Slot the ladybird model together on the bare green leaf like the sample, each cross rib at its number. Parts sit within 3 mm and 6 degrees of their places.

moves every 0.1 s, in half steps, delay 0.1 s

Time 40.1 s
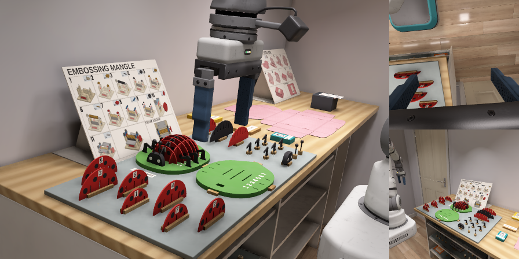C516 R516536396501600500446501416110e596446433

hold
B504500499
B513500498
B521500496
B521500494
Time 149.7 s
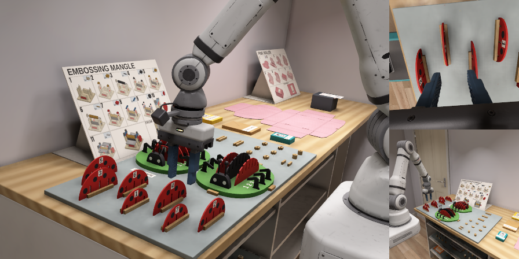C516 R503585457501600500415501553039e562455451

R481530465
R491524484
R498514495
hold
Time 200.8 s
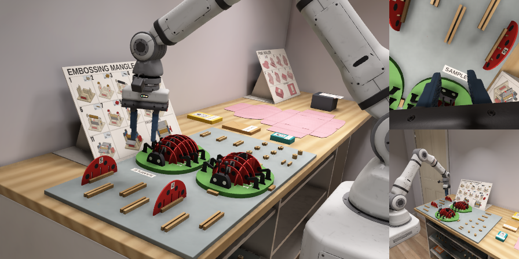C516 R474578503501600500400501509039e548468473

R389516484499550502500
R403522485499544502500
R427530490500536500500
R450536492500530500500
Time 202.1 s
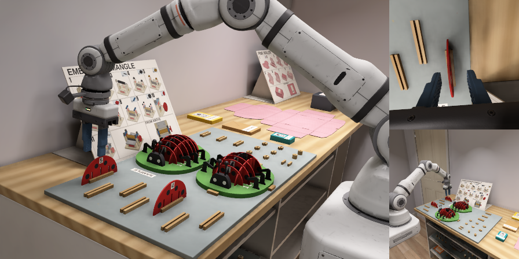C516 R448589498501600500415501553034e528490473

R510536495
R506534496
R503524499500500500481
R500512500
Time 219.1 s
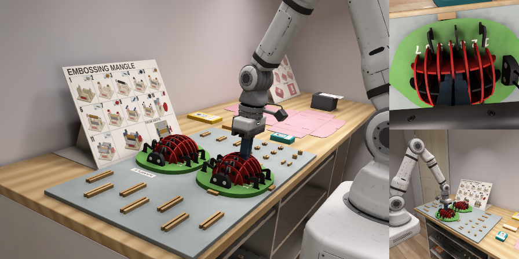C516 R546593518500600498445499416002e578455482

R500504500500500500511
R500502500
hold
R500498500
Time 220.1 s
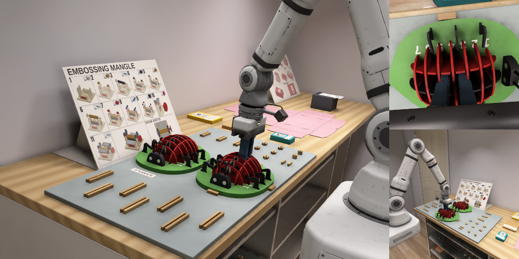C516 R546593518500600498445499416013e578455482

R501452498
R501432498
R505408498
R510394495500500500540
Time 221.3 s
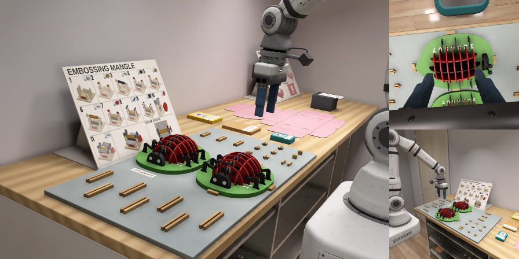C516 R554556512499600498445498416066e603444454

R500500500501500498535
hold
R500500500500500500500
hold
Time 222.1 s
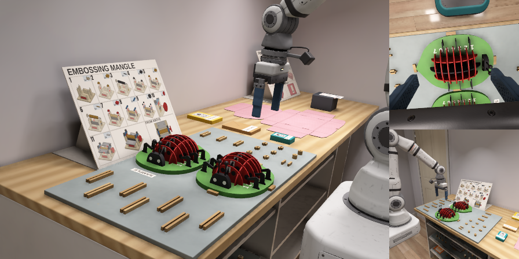C516 R554556512500600499445499416110e603443454

hold
hold
hold
hold
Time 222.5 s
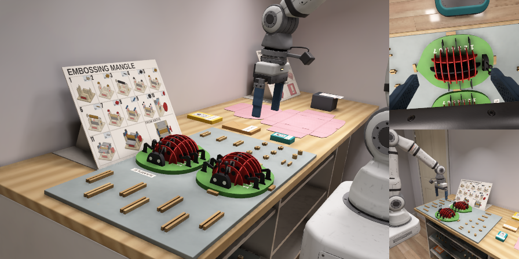C516 R554556512500600499445499416110e603443454

done
